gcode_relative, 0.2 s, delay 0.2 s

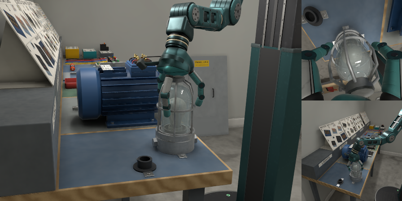R 500 241 136, -11 -9 -99, -77 -62 15, 109, tips 0 -62 153, 56 32 152, -54 31 152. Base. Camera 930 1007 387, -40 -88 -27, -91 41 2

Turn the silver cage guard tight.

G91 G1 X-1.0 Y-0.1 Z35.1 A1.1 B-1.5 C2.1 S140.0
M100 (thumb) 0.0 -3.4 0.0
M100 (index) 3.4 1.9 0.2
M100 (middle) -4.5 3.3 0.0
